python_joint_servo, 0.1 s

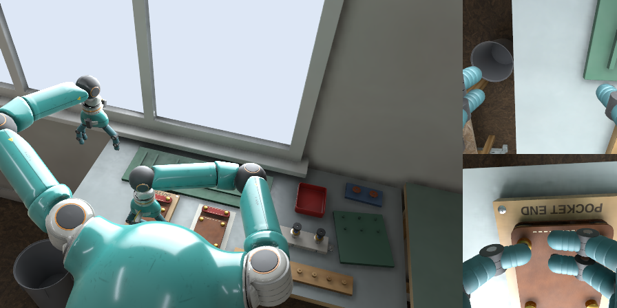R joints 112 11 -74 102 83 -93 24, 299 146 42, -1 0 -100, 0 100 0, 13, tips 0 -16 130, 12 14 131, -12 14 130. L joints 126 91 -101 93 -74 81 -65, 527 405 130, 0 1 -100, -1 -100 -1, 106, tips 0 62 145, 12 -61 147, -12 -61 147. Torso joints 370. Base. Camera -392 -209 1158, 69 12 -71, 23 -97 7
right.servo_j([1.955, 0.191, -1.294, 1.780, 1.444, -1.624, 0.422])
right.gripper.move(0.013)
right.move_thumb(0.000, -0.016, 0.130)
right.move_index(0.012, 0.014, 0.131)
right.move_middle(-0.012, 0.014, 0.130)
left.servo_j([2.194, 1.592, -1.754, 1.623, -1.300, 1.420, -1.137])
left.gripper.move(0.106)
left.move_thumb(0.000, 0.062, 0.145)
left.move_index(0.012, -0.061, 0.147)
left.move_middle(-0.012, -0.061, 0.147)
torso.move(0.370)
base.move(0.000, 0.000, 0.000)

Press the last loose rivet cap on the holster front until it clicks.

right.servo_j([1.949, 0.192, -1.300, 1.781, 1.438, -1.620, 0.419])
right.move_index(0.012, 0.015, 0.131)
right.move_middle(-0.012, 0.014, 0.131)
